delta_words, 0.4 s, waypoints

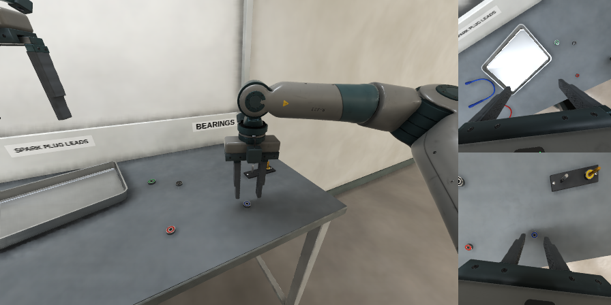R 54 318 375, 0 100 0, 100 0 8, 50. L -409 83 337, 0 100 0, 100 0 8, 128. Base. Camera 368, 0 45 89, 100 0 0

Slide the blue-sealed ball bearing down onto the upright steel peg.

R down 36 away 1 close 12 L right 0 tipaway 0 B500500500
